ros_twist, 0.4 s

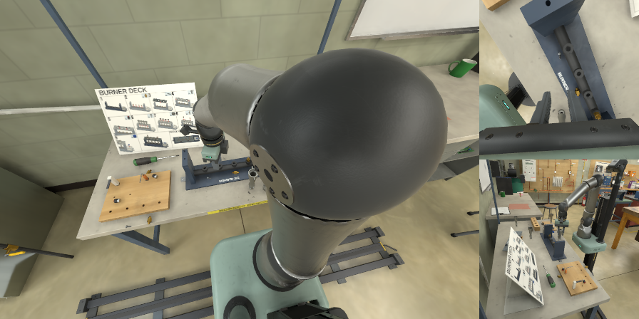R 369 143 149, 0 0 -100, 94 -35 0, 27. Base. Camera 5 135 636, 59 -12 -80, -20 -98 0

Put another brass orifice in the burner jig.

twist: {linear: {x: -0.070, y: 0.181, z: -0.008}, angular: {x: 0.01, y: 0.00, z: 1.17}}
gripper: {position: 0.027}
cmd_vel: {linear: {x: 0.000, y: 0.000}, angular: {z: 0.000}}
